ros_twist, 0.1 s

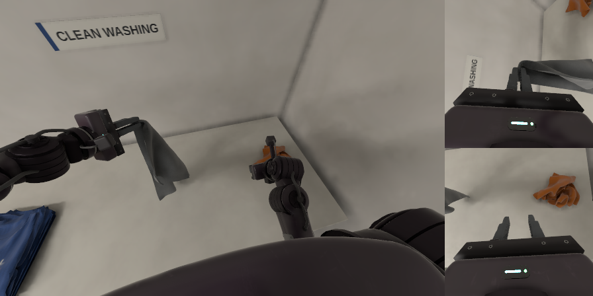R 413 -236 1090, 54 0 -84, 0 -100 0, 40. L 523 129 1315, 73 -57 -38, -47 -1 -88, 5. Base. Head -15 52. Camera 126 -18 1643, 59 -16 -79, -26 -97 0

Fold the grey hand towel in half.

right_twist: {linear: {x: 0.000, y: 0.000, z: 0.000}, angular: {x: 0.00, y: 0.00, z: 0.00}}
right_gripper: {position: 0.040}
left_twist: {linear: {x: 0.000, y: 0.000, z: 0.000}, angular: {x: 0.00, y: 0.00, z: 0.00}}
left_gripper: {position: 0.007}
cmd_vel: {linear: {x: 0.000, y: 0.000}, angular: {z: 0.00}}
head: {pan: 0.00, tilt: 0.00}
